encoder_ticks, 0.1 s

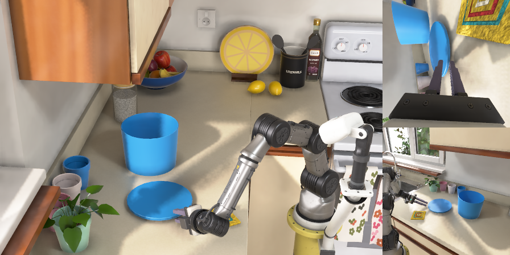R joints -45 21 35 88 -66 74 53, 425 128 27, 51 -73 -45, -26 37 -89, 16. Camera 244 1577 1101, 9 -88 -47, -99 -10 1
1536,2286,2451,3053,1294,2886,2656,16

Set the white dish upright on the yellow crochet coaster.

1561,2205,2409,3088,1347,2827,2537,36
